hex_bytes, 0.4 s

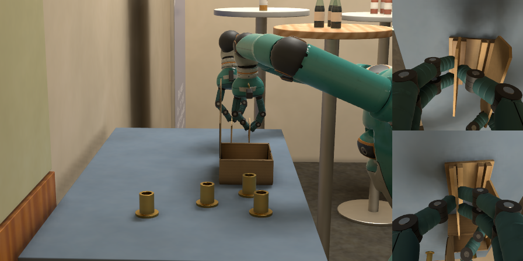R 109 408 1937, 1 93 -38, 100 -4 -5, 0, tips 0 -9 145, 12 7 146, -12 7 147. L 153 413 1842, 6 99 12, -100 5 7, 0, tips 0 7 145, 12 -9 146, -12 -9 146. Base. Camera 510, 0 23 97, 100 0 0

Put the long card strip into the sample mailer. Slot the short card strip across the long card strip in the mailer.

7D0810791800800800FFF800800800800800800800800800B607895187C081E55EFFF800800800800800800800800800800800800
